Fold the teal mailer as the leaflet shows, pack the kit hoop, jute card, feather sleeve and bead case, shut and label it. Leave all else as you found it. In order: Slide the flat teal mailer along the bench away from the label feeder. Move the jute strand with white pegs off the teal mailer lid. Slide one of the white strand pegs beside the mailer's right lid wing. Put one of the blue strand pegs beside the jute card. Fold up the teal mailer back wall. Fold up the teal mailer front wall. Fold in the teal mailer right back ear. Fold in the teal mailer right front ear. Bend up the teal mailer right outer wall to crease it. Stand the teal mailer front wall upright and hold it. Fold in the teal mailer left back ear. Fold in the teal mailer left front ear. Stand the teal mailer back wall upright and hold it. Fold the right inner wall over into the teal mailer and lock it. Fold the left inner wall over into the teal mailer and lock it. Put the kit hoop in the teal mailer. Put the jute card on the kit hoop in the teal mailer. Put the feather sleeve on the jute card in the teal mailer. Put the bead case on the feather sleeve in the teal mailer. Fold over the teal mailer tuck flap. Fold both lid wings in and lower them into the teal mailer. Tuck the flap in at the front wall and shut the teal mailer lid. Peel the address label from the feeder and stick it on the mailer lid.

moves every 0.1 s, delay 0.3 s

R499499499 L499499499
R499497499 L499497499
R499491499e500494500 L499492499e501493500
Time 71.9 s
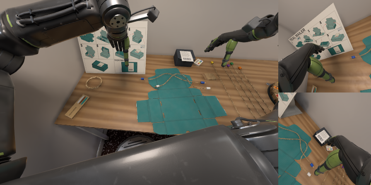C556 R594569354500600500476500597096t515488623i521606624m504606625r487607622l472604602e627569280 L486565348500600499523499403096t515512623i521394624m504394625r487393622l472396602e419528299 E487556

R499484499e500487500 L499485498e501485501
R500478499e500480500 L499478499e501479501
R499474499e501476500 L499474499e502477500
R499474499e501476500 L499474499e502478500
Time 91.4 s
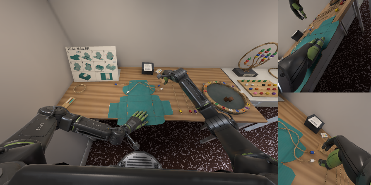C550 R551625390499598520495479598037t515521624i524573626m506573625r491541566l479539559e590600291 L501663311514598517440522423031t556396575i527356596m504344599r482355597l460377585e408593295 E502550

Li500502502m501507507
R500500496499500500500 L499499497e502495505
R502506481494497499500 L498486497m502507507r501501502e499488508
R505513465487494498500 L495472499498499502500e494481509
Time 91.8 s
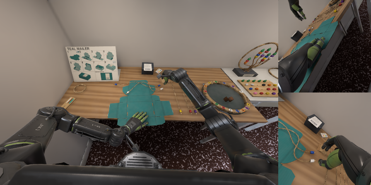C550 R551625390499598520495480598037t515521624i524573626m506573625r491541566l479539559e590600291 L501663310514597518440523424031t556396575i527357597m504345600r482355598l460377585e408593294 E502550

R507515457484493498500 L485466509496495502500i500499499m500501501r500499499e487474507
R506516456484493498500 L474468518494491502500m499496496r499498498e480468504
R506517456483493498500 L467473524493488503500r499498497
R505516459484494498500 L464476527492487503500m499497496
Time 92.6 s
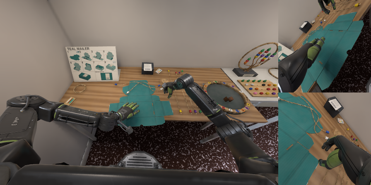C550 R555636361504599486480515597037t515521624i524573626m506573625r491541566l479539559e600600283 L483643322506600505457508410029t556396575i527357597m504348602r482356599l460377585e395572296 E502550

L463478527492486504500
L463477527492486504500r500498497
L463477526492487503500
L466479525493488503500
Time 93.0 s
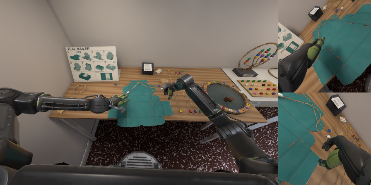C550 R555637361504599485480516597037t515521624i524573626m506573625r491541566l479539559e600600283 L466634334502600494476495403030t556396575i527357597m504347602r483357600l460377585e389560292 E502550

L479487515496492502500
L493495505
R501499499 L499499499
hold
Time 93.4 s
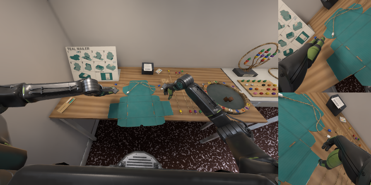C550 R555637361504599485480516597037t515521624i524573626m506573625r491541566l479539559e600600283 L453627344500599484493484401030t556396575i527357597m504347602r483358601l460377585e386554290 E502550

hold
hold
hold
L501499498
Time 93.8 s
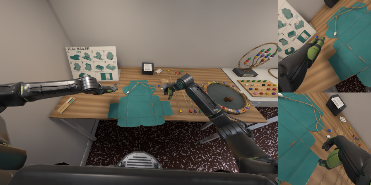C550 R555637361504599485480516597037t515521624i524573626m506573625r491541566l479539559e600600283 L453627344499599485493485401030t556396575i527357597m504347602r483358601l460377585e386554289 E502550

hold
L501499499
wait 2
Lt503501501i500501502r500499499
Lt518518511i499509510m500507507r500505504l500501501
Lt521547529i498522519m501521516r502547520l502518513
Lt500576544i497530522m502532520r505589502l511560515
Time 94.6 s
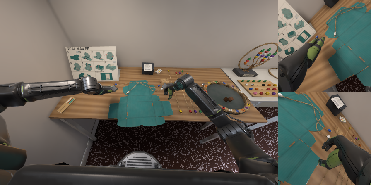C550 R555637361504599485480516597037t515521624i524573626m506573625r491541566l479539559e600600283 L453627343499599485493485401030t556397575i527357597m504347602r483358601l460377585e386554289 E502550

Lt458591540i498528517m502538516r507590464l518579485
Lt445572522m501527508r505553446l514561463
Lt454543505r503515462l511524460
L500499499t478520497l505502482
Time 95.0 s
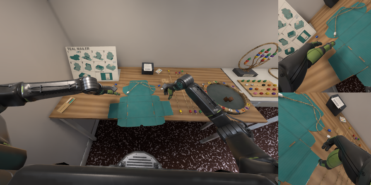C550 R555637361504599485480516597037t515521624i524573626m506573625r491541566l479539559e600600283 L453627343499599485493485401060t572452611i525381618m506372620r486428617l467417604e386554289 E502550

Lt491508497r500501495l502500494
R500500499 L500501500t495495500i500506501m500505500l501500498
R499511498 L499513504t497486501i500515501m500513500
R498525496 L498527509t498484501i500514501e506509507
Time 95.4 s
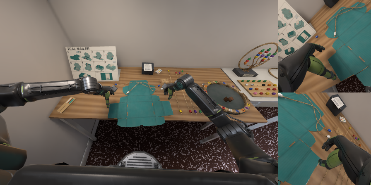C550 R555637361504599485480516597037t515521624i524573626m506573625r491541566l479539559e600600283 L453627343499599485493485401096t519510624i524394624m506393625r490460568l478461561e386554289 E502550

R498528496500501500500 L497535511t499487500i500512500m500512500e510512510
R499522498 L497534511t500490500i500510500m500512500
R500517499 L498530508t500495500i500504500m500511500
R500516498 L499525503t500497500i500504500m500505500
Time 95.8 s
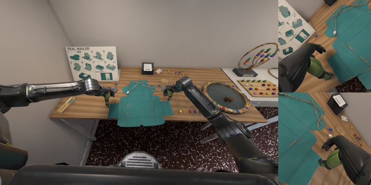C550 R555643360504599485480516597037t515521624i524573626m506573625r491541566l479539559e599603280 L452634346499599484493484401075t515497624i524408625m506405625r490460566l479461560e388557292 E502550

R500509499 L500519500t500498500
L500516500t501489500i499506500m500503500r500499498l500500498
Ri500503501 L500510501t500496500i500502500m500502500r500499500l500500499
Ri500504501 L501503500500501500500t500502500i500499500m500501500l501500500
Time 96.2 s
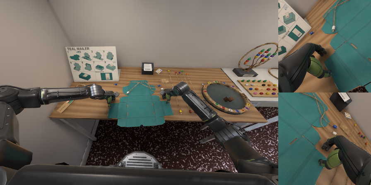C550 R555650361503599486481515597036t515521624i524571625m506573625r491541566l479539559e598605279 L451646349499599484493484402060t515490624i524415626m506416625r490460566l479461560e391562294 E502550

Ri501505501m501501501 L500503498r500500501
Ll500500501
Ri501506501 Li501496500m500498501
R501504495i501507501 L501502494
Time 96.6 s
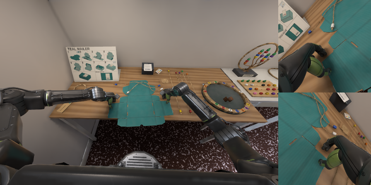C550 R555650361503599487481514597036t515520624i523570625m506573625r491541566l479539559e598605280 L451650350500599485492485401053t515487624i523420625m506418625r490459566l479461559e391564295 E502550

R501500492 L501500490i501495500m501498501
R501500487i500507501 L501501487
R501500484i500504501 L501501486i500499500
R501501480499501500500 L501501485499501500500i500502500
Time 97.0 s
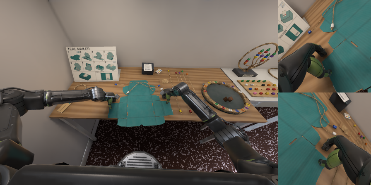C550 R555650361503599486481514597037t515520624i524572625m507573625r491541566l479539559e599605279 L451650349499599486492486401058t515489624i524417625m506416625r490460566l478461560e391564294 E502550

R502502479i500497500 L500501485499502500500
R502502479498502500500i500496500 L500501486498502500500m500501500
R502502480i500494500m499499500 L500501487498502501500i499502500m500502500e498497499
R501502480499502499500i500495500 L501502486499502501500e498497499
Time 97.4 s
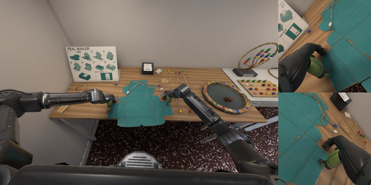C550 R555649354503599486482514597041t515520624i524580626m507574626r491541566l479539559e602606274 L452650344499599486491486401059t515489624i524415625m507415625r490460566l478461560e389565291 E502550

R502502479499502499500i500495499m499499499 L501501486499502500500
R502501479i500495499 L501501486m499502501
R502501480498502500500 L500501487499502500500
R502501480499502500500i500497500m501500500 L500501487
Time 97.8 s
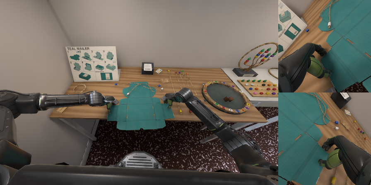C550 R555649347502599486484514598039t515520624i524576626m506573626r491541566l479539559e605606269 L452650340498599486488486402058t515490624i523416625m507416625r490460566l478461560e388564290 E502550

R502500481499502500500 L500501487499501500500i500502500
R501500487 L501501490498501500500
Ri499499500 Li501501500
hold
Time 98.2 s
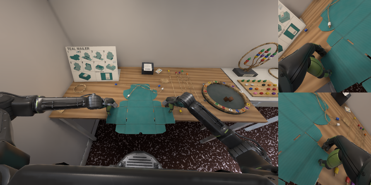C550 R556649339502599485487515598037t515520624i524572625m506573625r491541566l479539559e608607263 L452649336498599486486486402057t515490624i523417625m506417626r490460566l478461560e386564288 E502550

Ri499500500 Lm501501500
R500499499500500499500t500505500i500495500m500496500 L500500498t500495500i500505500m501506500
R499487504502500500500e502495506 L502487501500498500500t500490500
R496474511505499501500t500505500m500496500 L505472506500495501500t500495500i500505500m500505500
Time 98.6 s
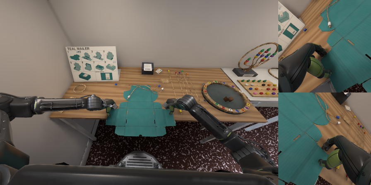C550 R556649337502599485488516598036t515520624i523571625m507573625r491541566l479539559e608607263 L452649334498599485485485402057t515490624i524418625m506418626r490460566l478461560e386564288 E502550

R491477520510498502500t500505500i500495500m500496500 L510472514502489501500t500496500i500505500m500505500
R486489526515497503500t500504500i500495500m500496500 L515483518502484501500i500501500m500502500
R483496530517497503500t500504500i500495500m500496500 L518491519503481501500t501486498i499506499m500507498r500500499l501500498
R483498530518497503500t500504500i500495500m500496500 L519493519503480501500t500497499i500502500m500502499r500501500l501500500
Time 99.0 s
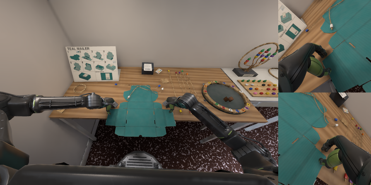C550 R555643341501599490487510599027t515525624i524566625m507568625r491541566l479539559e608605266 L454643337498599485491485402044t515483624i524423625m506424626r490460566l478461560e387562290 E502550

R483498530519497504500t500504500i500495500m500496500 L518495519503481501500t501485497i499509499m499508498r500500498l501500498e529503525
R484499529519497504500t500504500i500495500m500496500 L518494519503481502500t499505501i500499501m500498501r500500501l500500501
R484499529518497503500t500505500i500495500m500496500 L518494519504481502500
R484499530518497503500t500505500i500495500m500496500 L518494519504481501500
